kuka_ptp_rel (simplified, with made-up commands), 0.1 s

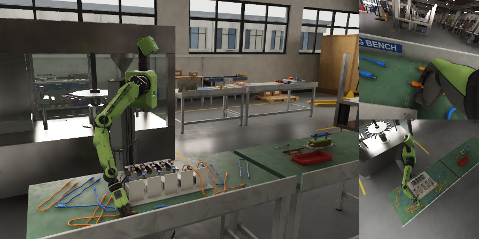R joints -35 56 55 6 114, 227 -660 846, 35 16 -92, 46 -89 2, 1, tips 18 34 106, 19 56 108, 6 43 74, -10 40 66. Torso joints 859. Base. Camera 734 -1804 1629, -23 94 -24, 97 24 1

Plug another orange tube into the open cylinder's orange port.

PTP_REL {A1 -0.05, A2 0.02, A3 0.07, A4 -0.04, A5 0.03}
GRIP(0.4)
SET_thumb({thumb_x 1.9, thumb_y 10.3, thumb_z -8.1})
SET_index({index_x 3.1, index_y -8.4, index_z -9.1})
